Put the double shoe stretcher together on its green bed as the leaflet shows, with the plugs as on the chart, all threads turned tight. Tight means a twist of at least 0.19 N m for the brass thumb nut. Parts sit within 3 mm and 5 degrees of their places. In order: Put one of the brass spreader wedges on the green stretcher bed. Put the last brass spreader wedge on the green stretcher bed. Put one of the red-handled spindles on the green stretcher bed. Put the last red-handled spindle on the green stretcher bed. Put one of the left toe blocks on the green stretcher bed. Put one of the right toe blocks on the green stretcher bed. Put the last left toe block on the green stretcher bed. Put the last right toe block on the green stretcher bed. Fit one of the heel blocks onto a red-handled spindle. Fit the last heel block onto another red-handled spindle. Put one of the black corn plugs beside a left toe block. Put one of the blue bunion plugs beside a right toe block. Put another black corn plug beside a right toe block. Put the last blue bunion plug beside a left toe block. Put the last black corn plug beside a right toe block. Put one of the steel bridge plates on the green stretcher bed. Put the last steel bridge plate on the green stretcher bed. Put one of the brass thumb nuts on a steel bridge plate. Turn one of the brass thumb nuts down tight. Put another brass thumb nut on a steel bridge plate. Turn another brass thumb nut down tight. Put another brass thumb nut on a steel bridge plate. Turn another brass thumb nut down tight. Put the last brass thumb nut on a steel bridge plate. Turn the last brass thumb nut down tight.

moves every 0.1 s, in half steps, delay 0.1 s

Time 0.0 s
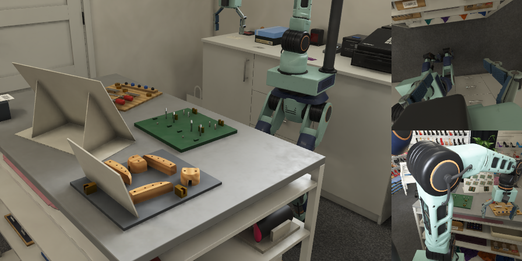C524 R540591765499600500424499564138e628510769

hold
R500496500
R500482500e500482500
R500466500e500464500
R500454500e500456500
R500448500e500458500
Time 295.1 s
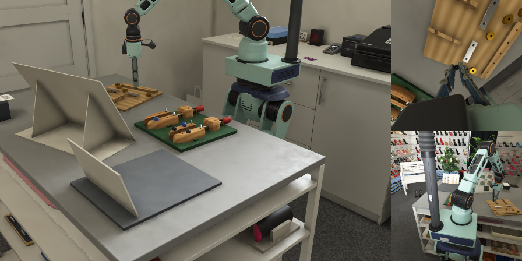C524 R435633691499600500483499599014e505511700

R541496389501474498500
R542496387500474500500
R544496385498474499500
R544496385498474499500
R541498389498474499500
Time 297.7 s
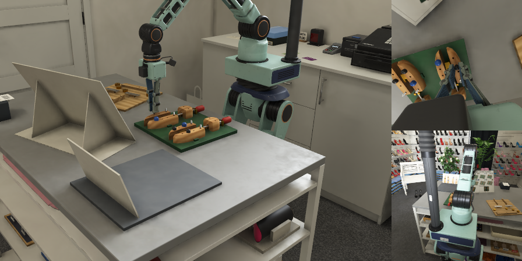C524 R459638628500600500437500577014e514516674

R500508500501500503500
R500510500
R500510500500500500500
R500508500
R500508500
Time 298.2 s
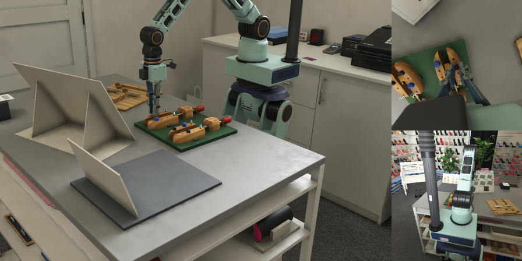C524 R459641628499600500437499577014e514517673

R500508500
hold
hold
R500500500
hold
hold
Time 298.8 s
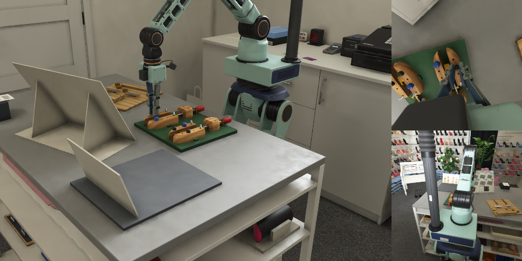C524 R459641628499600500437499577014e514517673

hold
R500500500500500500510
hold
hold
hold
R500498500
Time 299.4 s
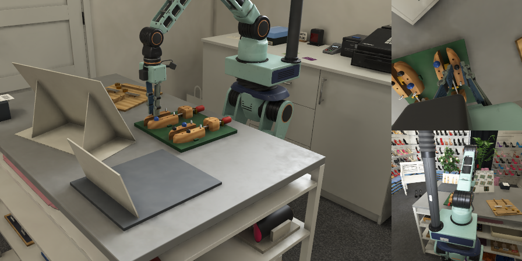C524 R459641628499600500437499577024e514517673

R500492500
R498478503
R495460511
R489452528500508500500
R478462555500524500500
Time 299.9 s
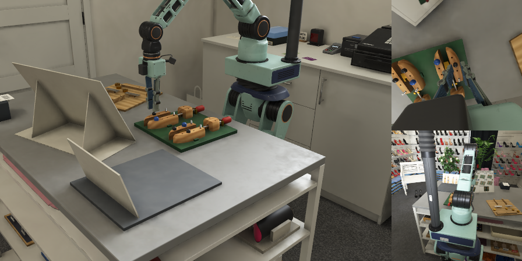C524 R459635630499600500437499578024e515514675

R469478577500540500509
R461492594500546500500
R459498604501548498500
R457500606499548497500
R459502604500546500500
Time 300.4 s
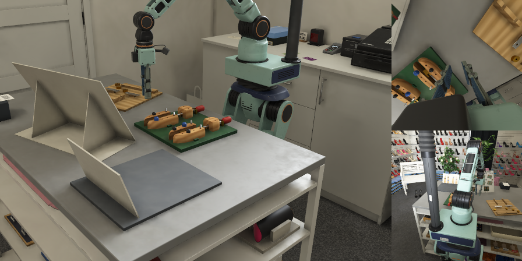C524 R449630654499600500471500596033e515509684

R456500608500546500500
R459500604500546500500
R456500608501548498500
R458502601501546498500
R459502600500544500500
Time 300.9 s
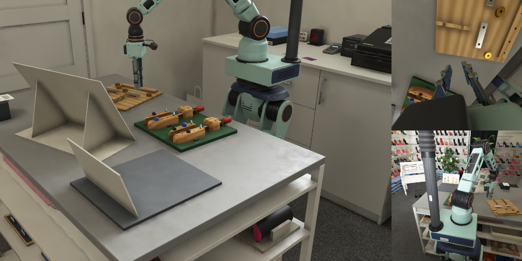C524 R438630680500600500511500599033e509509693

R463502590500542500500
R469504577502542501500
R474510562502534501500
R479516546500518500500
R487520532500506500500
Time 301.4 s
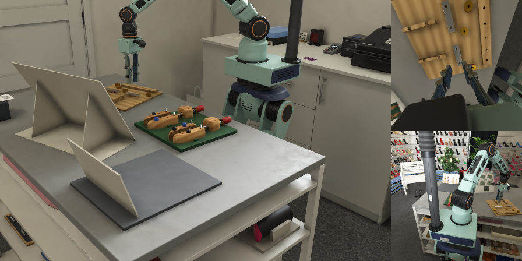C524 R428632704500600500550500587033e503513699

R495518516
R501512503502500501500
R500506500
hold
hold
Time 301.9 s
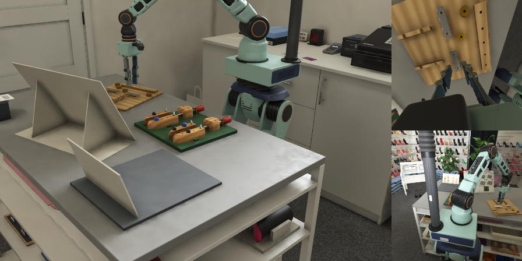C524 R427636707500600500551500586033e500516701

hold
hold
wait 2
R499510497
R499520497
R498528496501500503500
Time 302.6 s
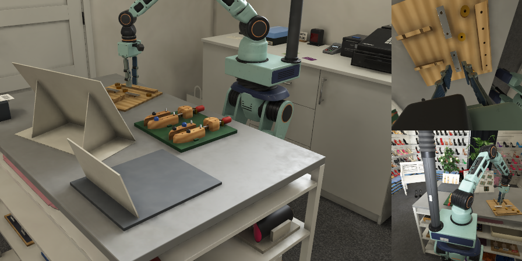C524 R427636707500600500551500586033e499516701

R499534497
R501536498
R500532500
R500524500
R500516500
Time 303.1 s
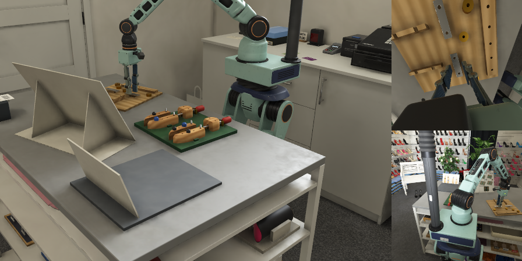C524 R427646707499600500551500586033e496520700

R500508500
hold
hold
R500500500500500500477
hold
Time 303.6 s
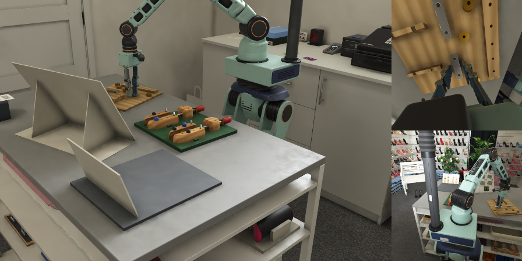C524 R427647707499600500551500586033e496521700

hold
hold
hold
hold
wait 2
R500488500
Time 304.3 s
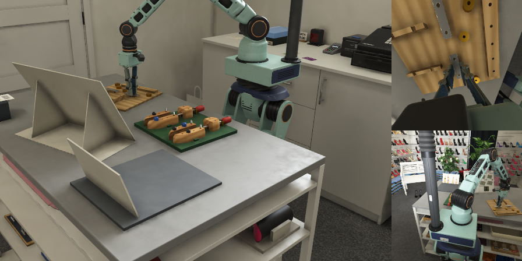C524 R427647707499600500551500586019e496521700

R501474498
R508460488500498500500
R516454475500492500500
R529464459501470498500
R540476442501450498500
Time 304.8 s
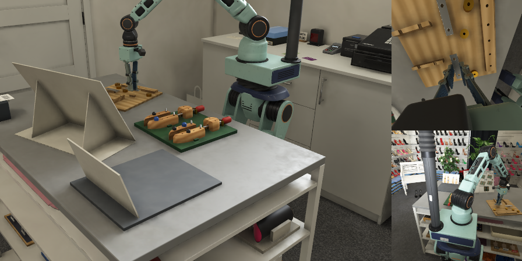C524 R428641705498600500550501587019e500516699

R549486429501438498500
R558490414500432500500
R561494411500432500500
R561494411499434497500
R559494412499434497500
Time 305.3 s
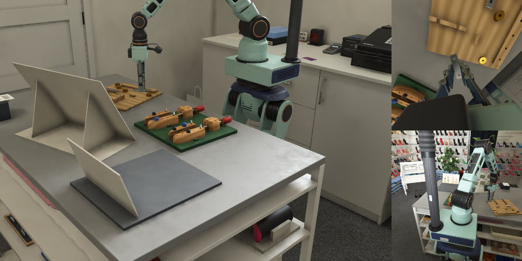C524 R441636686498600501500499600019e510508695

R562492412501432498500
R562492412500432500500
R562494409498432499500
R561494411499432497500
R559492412501432498500
